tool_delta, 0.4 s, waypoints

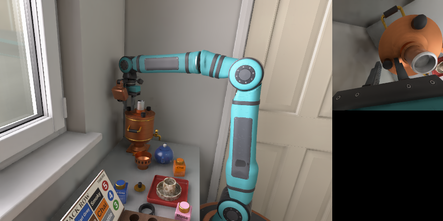R -175 316 1007, 0 100 0, 93 0 -38, 35. Camera 558, 2 30 95, 100 -8 0

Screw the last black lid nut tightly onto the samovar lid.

R500500498500500389500
